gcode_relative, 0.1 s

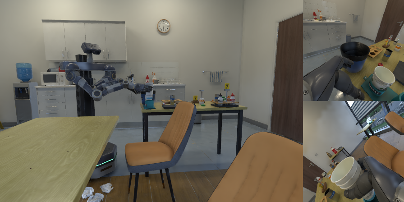R 549 349 933, 26 93 -25, 96 -27 -1, 76, tips 15 2 124, 21 92 125, 4 92 125, -13 91 121, -28 89 109. L 336 391 871, 58 32 -75, 41 -91 -7, 94, tips 15 8 124, 21 -101 126, 4 -102 126, -13 -102 122, -28 -101 104. Base. Camera 1750 -940 1022, -67 73 -13, 74 67 -1

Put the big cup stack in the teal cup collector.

T1 G91 G1 X-0.2 Y-0.1 Z-8.9 A0.0 B0.0 C0.0 S61.1
T1 M100 (thumb) 0.0 -2.1 -0.1
T1 M100 (index) 0.0 1.3 0.5
T2 G91 G1 X0.0 Y0.0 Z0.0 A0.0 B0.0 C0.0 S94.1
